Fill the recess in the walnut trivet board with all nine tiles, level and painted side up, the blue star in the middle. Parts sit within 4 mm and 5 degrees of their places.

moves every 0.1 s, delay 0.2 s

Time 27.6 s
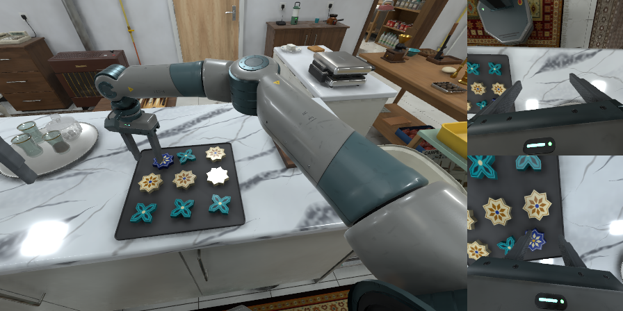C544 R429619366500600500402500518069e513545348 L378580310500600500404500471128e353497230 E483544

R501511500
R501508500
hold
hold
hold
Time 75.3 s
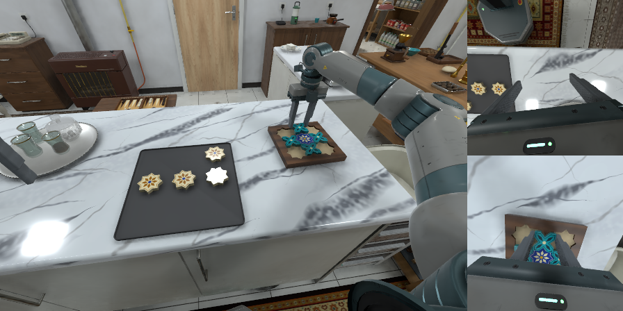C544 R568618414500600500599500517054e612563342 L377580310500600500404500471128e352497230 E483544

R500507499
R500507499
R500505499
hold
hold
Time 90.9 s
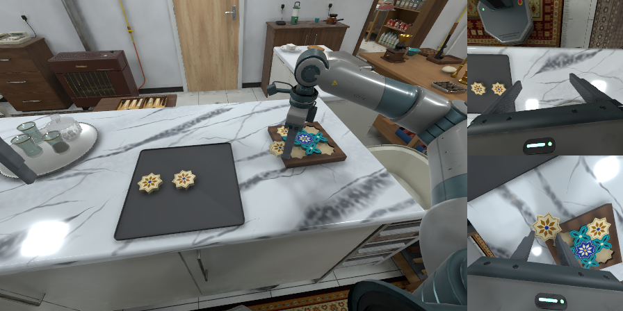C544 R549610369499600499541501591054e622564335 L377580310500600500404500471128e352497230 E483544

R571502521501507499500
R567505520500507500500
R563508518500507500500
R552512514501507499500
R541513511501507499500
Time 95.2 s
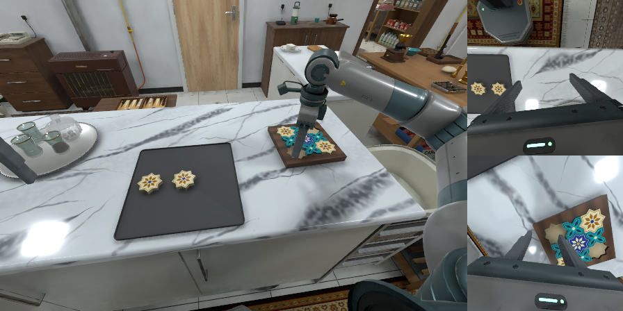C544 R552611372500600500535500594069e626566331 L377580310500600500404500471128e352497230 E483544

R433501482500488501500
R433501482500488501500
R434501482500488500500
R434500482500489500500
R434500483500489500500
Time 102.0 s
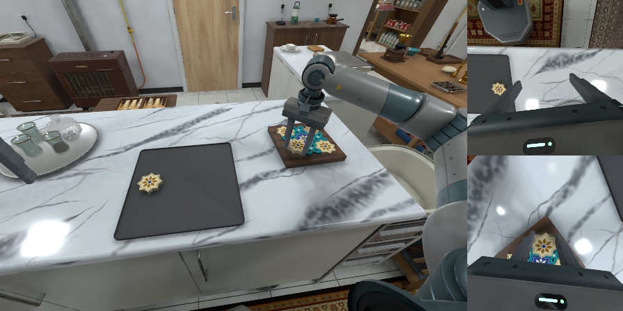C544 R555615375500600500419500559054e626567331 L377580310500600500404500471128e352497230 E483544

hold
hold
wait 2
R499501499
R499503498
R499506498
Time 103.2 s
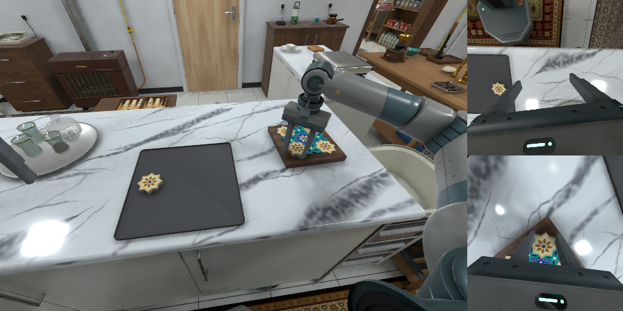C544 R555619375500600500419500558054e626568331 L377580310500600500404500471128e352497230 E483544

R501507499
hold
hold
hold
hold
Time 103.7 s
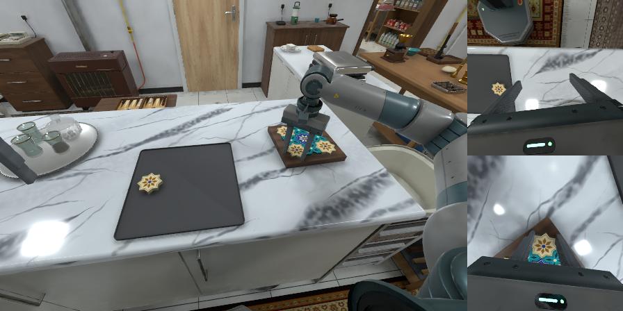C544 R555621375500600500419500558054e627569330 L377580310500600500404500471128e352497230 E483544

R500501499500500500515
hold
R500497499
R499491499
R494485498
R486481496
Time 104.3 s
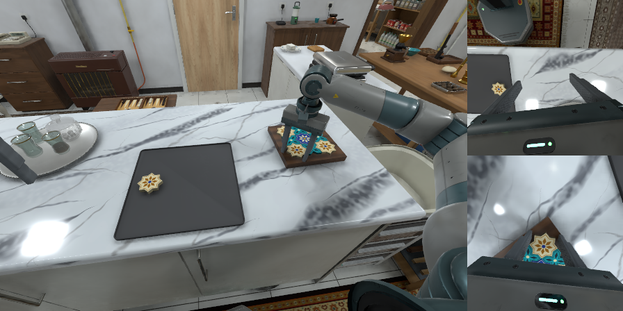C544 R555621375500600500419500558069e626569330 L377580310500600500404500471128e352497230 E483544

R474480494
R462481492
R450485489
R441489487
R435493486
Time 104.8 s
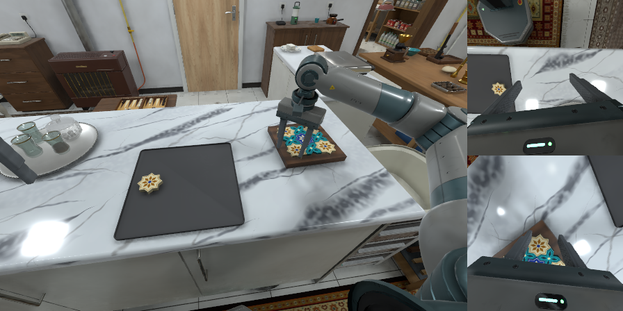C544 R548614374500600500419500558069e621567335 L377580310500600500404500471128e352497230 E483544

R433496485
R433498485500501500500
R433500485
R432501485
R432501486
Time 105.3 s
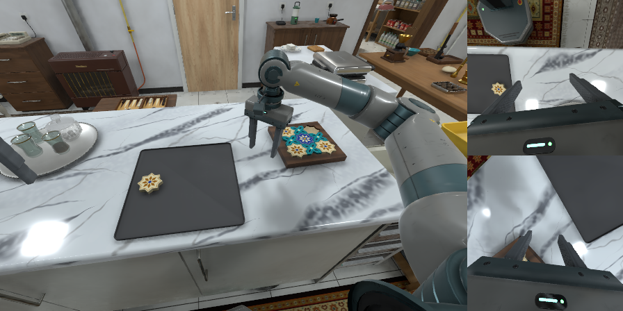C544 R523611369500600500419500558069e601568347 L378580310500600500404500471128e352497230 E483544

R432501486
R433500485500501501500
R433500485
R434500485
R433500486
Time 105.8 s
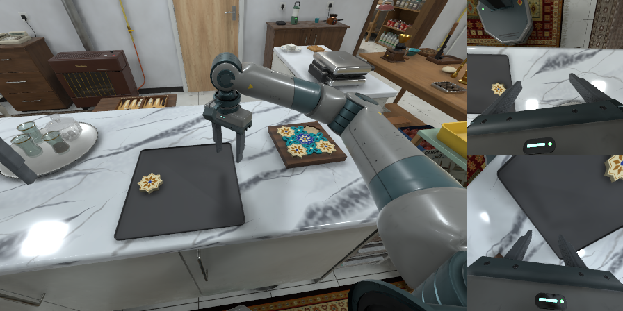C544 R494611363501600500419501559069e575569355 L378580310500600500404500471128e352497230 E483544

R433500485
R433501485501501501500
R433503485
R436506486
R440509487
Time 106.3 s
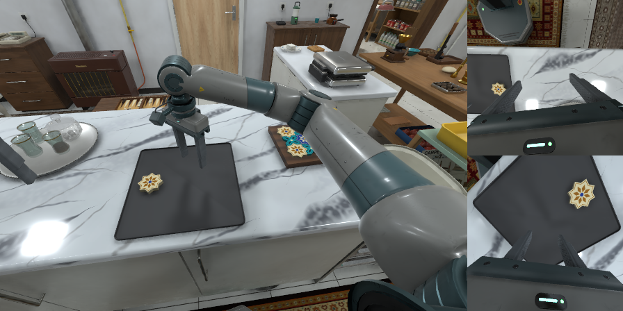C544 R467611358501600499420501560069e548567357 L378580310500600500404500471128e352497230 E483544

R449512489
R460515491
R473516494
R485514496
R493510498500501501500
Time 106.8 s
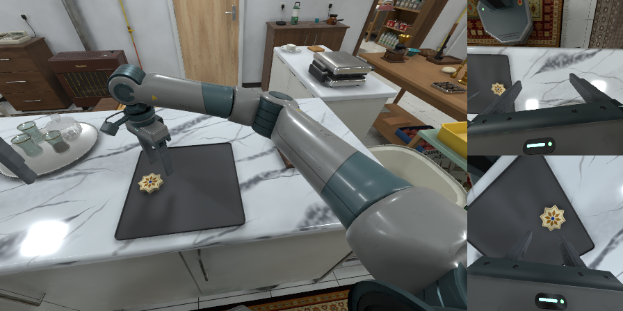C544 R443614353501600500420501560069e525566352 L378580310500600500404500471128e353497230 E483544

R497507499
hold
hold
R502501499
R502501499
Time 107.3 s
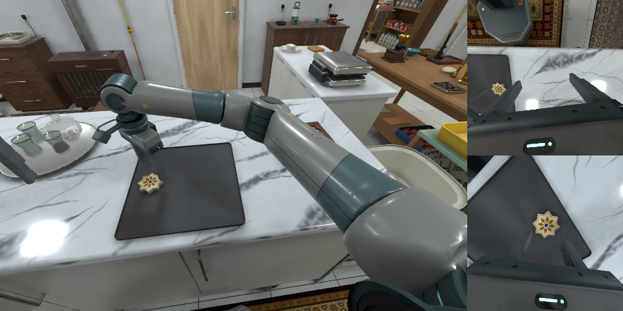C544 R438618352500600500421500561069e522568351 L378580310500600500404500471128e353497230 E483544

hold
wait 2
R501504499
R502509499
R502514499
R502516499
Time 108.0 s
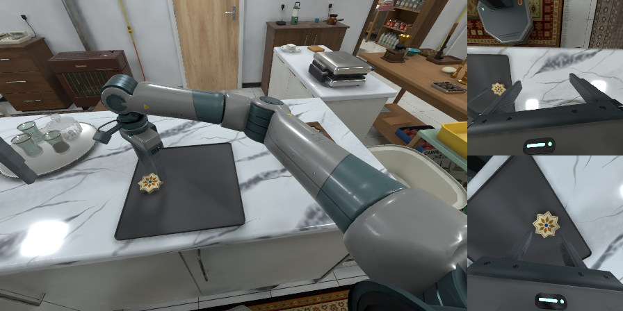C544 R438619352500600500421500561069e522569351 L378580310500600500404500471128e353497230 E483544

R502513499
R501510499
hold
hold
hold
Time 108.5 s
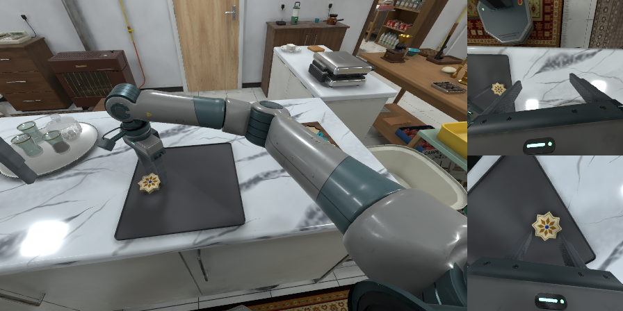C544 R438624352500600500421500561069e522572351 L378580310500600500404500471128e353497230 E483544

hold
R502500499501500500475
hold
hold
R501501499500500500500
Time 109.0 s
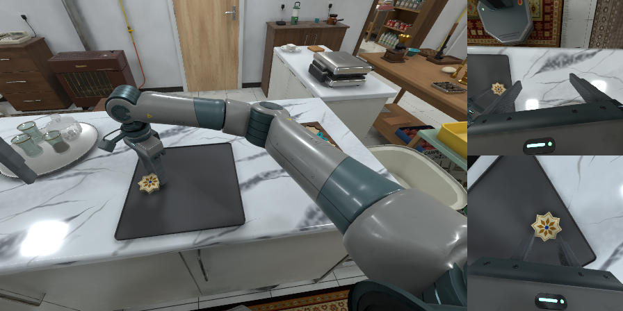C544 R438624352500600500421500561054e522572351 L378580310500600500404500471128e353497230 E483544

R501497499
R502489500
R507479502
R515471505
R526469511
R539472517
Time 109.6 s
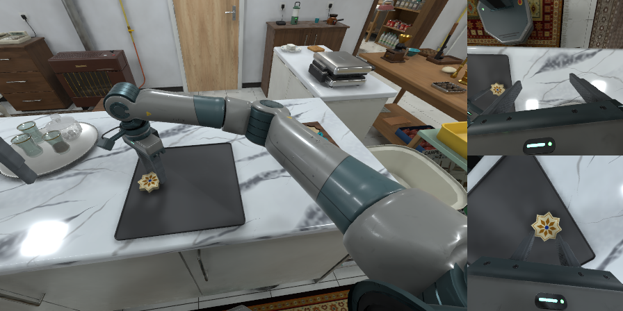C544 R439622352500600500421500561054e523570351 L378580310500600500404500471128e353497230 E483544

R550478522
R560483526
R565490528499499500500
R567495529
R568498529
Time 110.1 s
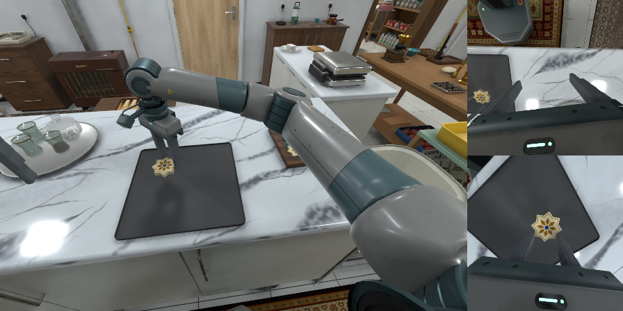C544 R454611359500600501421499561054e537565355 L378580310500600500404500471128e353497230 E483544

R568500529
R568500529
R568500529
R567500529
R567500529
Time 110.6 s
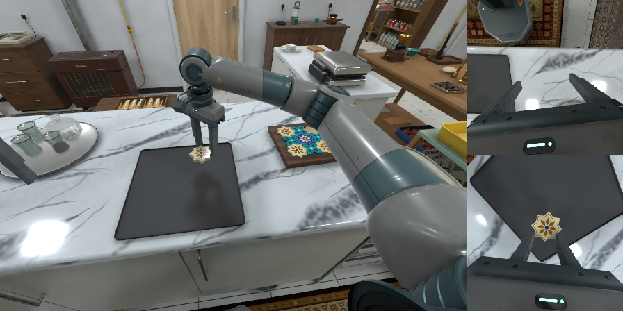C544 R481610371499600500420499560054e563565357 L378580310500600500404500471128e352497230 E483544

R567500529501499499500
R568500530
R568500530
R568501529500500500500
R567501529
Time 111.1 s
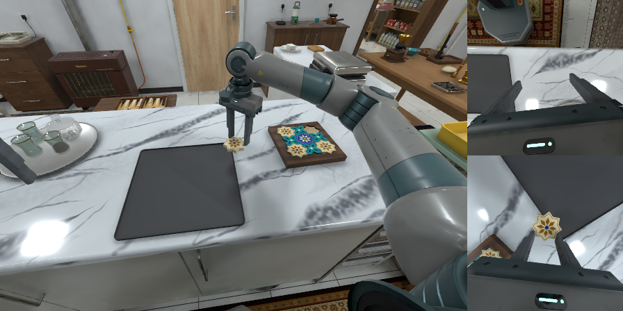C544 R509609383500600500420500559054e586564353 L378580310500600500404500471128e352497230 E483544

R567501529
R568500529
R568500529
R567500529500499499500
R567500529
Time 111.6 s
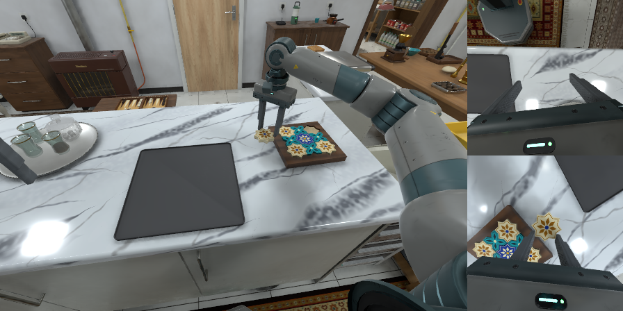C544 R536610396499600500419500559054e603563346 L378580310500600500404500471128e352497230 E483544

R567500529
R567502529501500500500
R565504528
R560507526
R552510523
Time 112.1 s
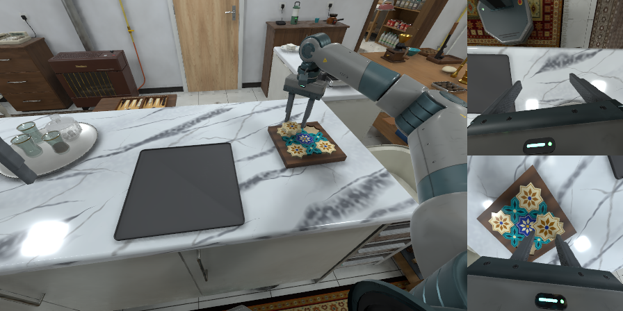C544 R564610408500600499419500559054e613561341 L377580310500600500404500471128e352497230 E483544

R540512518501499499500
R528512512
R516511506
R508508502
R503506500
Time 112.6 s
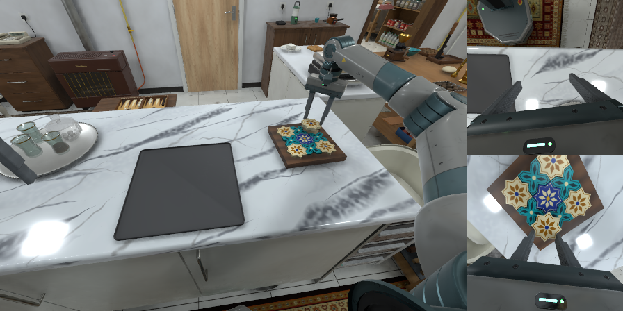C544 R584614417499600500419500558054e616561339 L377580310500600500404500471128e352497230 E483544

hold
hold
hold
hold
R500501499
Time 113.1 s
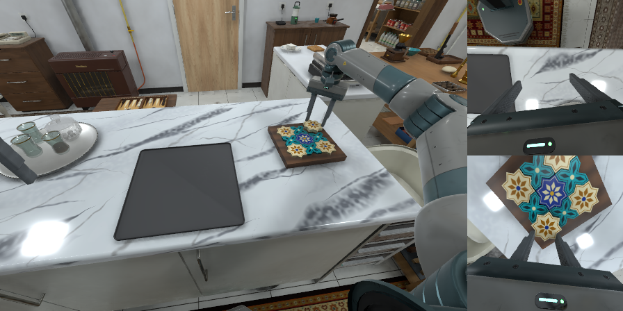C544 R586616418500600500418500558054e616562339 L377580310500600500404500471128e352497230 E483544

R500503499
R499505500
R499506499
R500507499
R500507499
R500507499
R500507499
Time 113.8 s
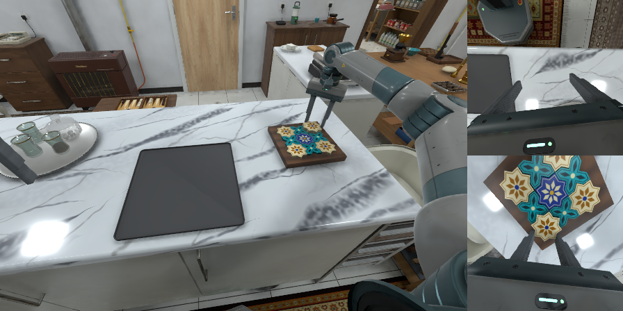C544 R586618418500600500418500558054e616563339 L377580310500600500404500471128e352497230 E483544

R500507499
R500506499
R500504499
hold
hold
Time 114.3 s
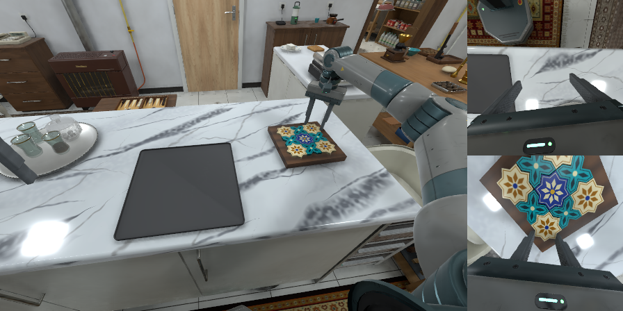C544 R586621418500600500418500558054e616564339 L377580310500600500404500471128e352497230 E483544

R500502499500500500515
R500501499
R500496499
R500488498
R499477498
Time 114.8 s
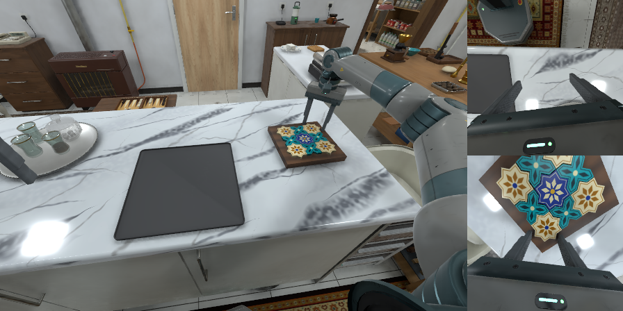C544 R586621418500600500418500558069e616564339 L377580310500600500404500471128e352497230 E483544

R499467498
R498457496
R497449492
R496445488
R495446485
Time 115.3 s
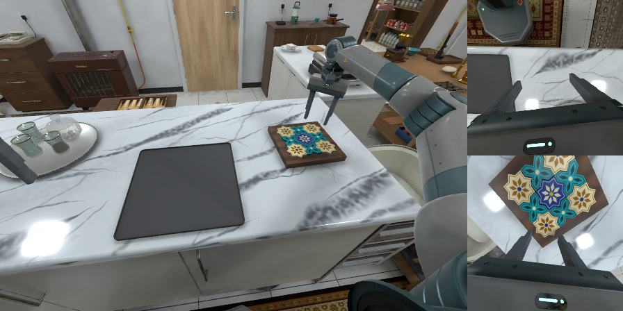C544 R586612418500600500418500558069e616560339 L377580310500600500404500471128e352497230 E483544

R495453484
R495462485
R496472489
R497481492
R498490495
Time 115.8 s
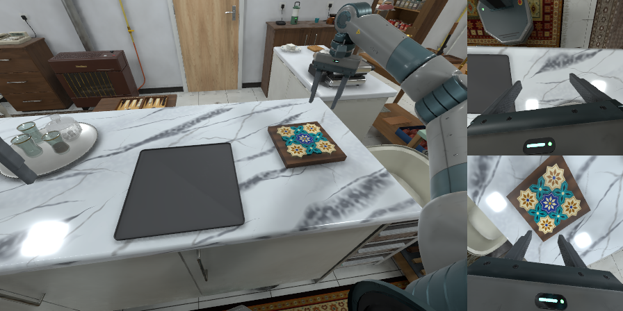C544 R584591413500600500418500558069e617552339 L377580310500600500404500471128e352497230 E483544

hold
hold
hold
R500500499
hold
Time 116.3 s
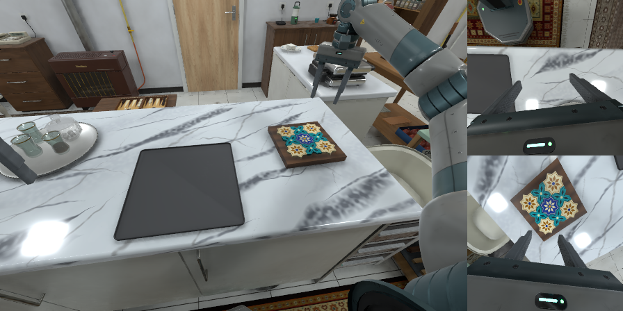C544 R583586411500600500418500558069e617550339 L377580310500600500404500471128e352497230 E483544

hold
hold
hold
hold
hold
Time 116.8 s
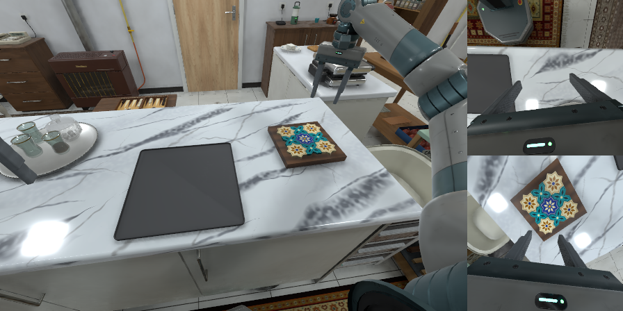C544 R584586411500600500418500558069e617550339 L377580310500600500404500471128e352497230 E483544

hold
hold
hold
hold
hold
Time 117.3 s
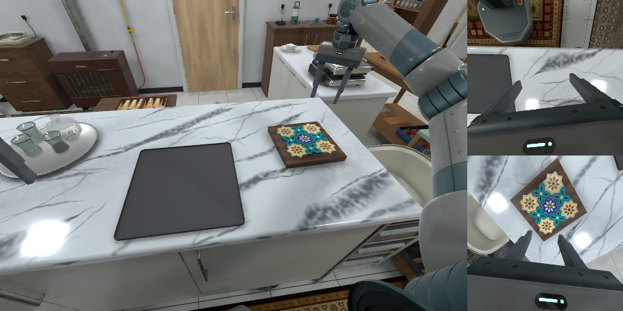C544 R583586411500600500418500558069e617550339 L377580310500600500404500471128e352497230 E483544

done
